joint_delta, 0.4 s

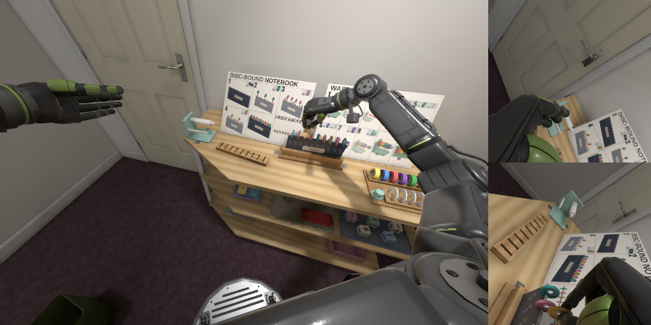R joints 60 62 -41 78 95 -68 -52, 572 -394 174, 28 -5 -96, 58 80 13, 0, tips 15 39 124, 16 53 125, 6 45 63, -10 43 56, -22 42 51. L joints 58 52 -23 119 65 -71 120, 522 170 389, 39 -90 -20, -83 -44 34, 96, tips 15 12 123, 21 -106 124, 4 -106 125, -13 -107 122, -28 -104 102. Torso joints 357. Base. Camera 100 -20 545, 67 -16 -73, -24 -97 0

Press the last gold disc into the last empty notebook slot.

R475502504483510514470500t503524490i505477489m500500500r500500500l500500500
